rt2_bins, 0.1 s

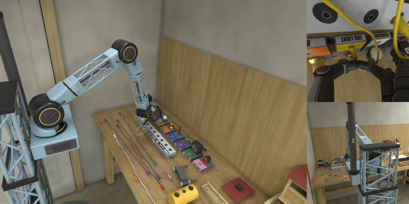R 828 228 78, 69 43 -58, -27 90 34, 0, tips 0 -10 159, 30 95 176, 0 7 162, -30 94 177. Base. Camera 112 -981 973, 42 77 -47, 89 -46 5

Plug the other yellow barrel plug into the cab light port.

0 128 128 128 124 141 128 255 128 128 128 128 128 128 128 128 128 128 128 128 128 128 128
